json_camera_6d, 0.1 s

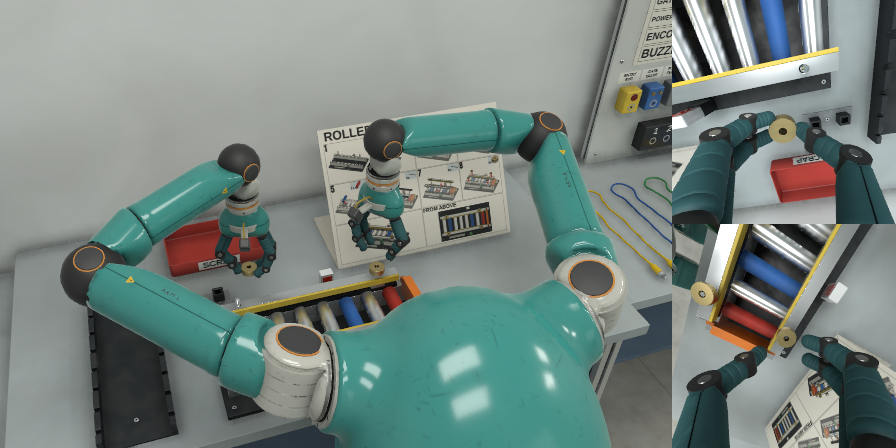R 81 44 1297, -1 79 62, -77 -40 50, 38, tips 0 -28 145, 12 27 147, -12 27 147. L -167 81 1304, -1 77 63, -100 3 -6, 21, tips 0 20 145, 12 -18 146, -12 -18 146. Base. Camera 1003, 0 -78 -62
{"right": {"position": [0.081, 0.044, 1.297], "rotation": [-0.643, 0.469, -0.605, -0.766, -0.400, 0.504], "gripper": 0.038, "thumb": [0.000, -0.028, 0.145], "index": [0.012, 0.027, 0.147], "middle": [-0.012, 0.027, 0.147]}, "left": {"position": [-0.167, 0.081, 1.304], "rotation": [0.068, 0.633, -0.771, -0.998, 0.032, -0.061], "gripper": 0.021, "thumb": [0.000, 0.020, 0.145], "index": [0.012, -0.018, 0.146], "middle": [-0.012, -0.018, 0.146]}, "base": [0.000, 0.000, 0.000]}

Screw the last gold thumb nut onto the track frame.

{"right": {"position": [0.081, 0.045, 1.299], "rotation": [-0.294, 0.588, -0.754, -0.956, -0.184, 0.229], "gripper": 0.038, "thumb": [0.000, -0.027, 0.145], "index": [0.012, 0.027, 0.147], "middle": [-0.012, 0.028, 0.147]}, "left": {"position": [-0.180, 0.106, 1.259], "rotation": [0.330, 0.594, -0.734, -0.944, 0.200, -0.262], "gripper": 0.006, "thumb": [0.000, 0.010, 0.141], "index": [0.012, -0.010, 0.144], "middle": [-0.012, -0.010, 0.144]}, "base": [0.000, 0.000, 0.000]}
